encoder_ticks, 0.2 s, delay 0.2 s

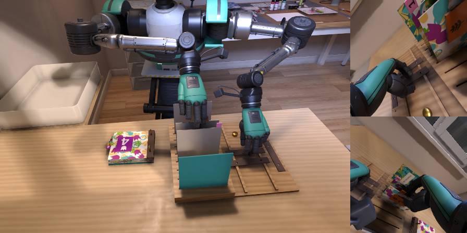R joints 111 5 -92 95 -125 80 -97, 515 153 160, 12 3 -99, 97 20 12, 11, tips 15 34 124, 24 60 125, 6 60 125, -10 40 66, -21 39 60. L joints 91 84 -92 127 46 -61 67, 490 315 32, 1 0 -100, -98 -19 -1, 27, tips 15 -26 124, 24 -68 125, 6 -68 125, -10 -40 66, -21 -39 59. Torso joints 173. Base. Camera 990 154 570, -76 -11 -64, -12 99 -3
3315,2102,1000,3124,628,2959,943,11,15,34,124,24,60,125,6,60,125,-10,40,66,-21,39,60,3080,3005,997,3489,2569,1358,2807,27,15,-26,124,24,-68,125,6,-68,125,-10,-40,66,-21,-39,59,173,0,0,2048

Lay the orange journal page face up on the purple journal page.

3315,2103,1000,3126,627,2960,944,11,15,34,124,24,60,125,6,60,125,-9,40,66,-21,39,59,3075,2995,997,3476,2566,1364,2807,27,14,-25,124,24,-68,125,6,-67,125,-10,-40,66,-21,-39,59,173,0,0,2048
